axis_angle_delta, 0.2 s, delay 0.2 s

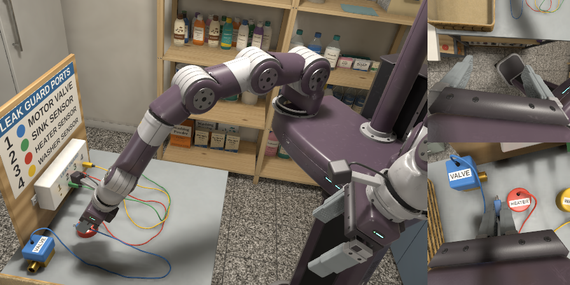R 652 -253 82, 42 -30 -86, -59 -81 0, 12. L 344 216 411, 27 -34 -90, -70 -72 6, 94. Base. Camera 696 426 832, -43 -69 -58, -88 47 10

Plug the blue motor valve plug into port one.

right position: -1.5 -5.6 4.4; rotation: -0.42 0.30 0.86 0.7; gripper: 0.0
left position: 0.0 0.0 0.0; rotation: 0.38 -0.91 0.18 0.1
base: 0.0 0.0 0.0
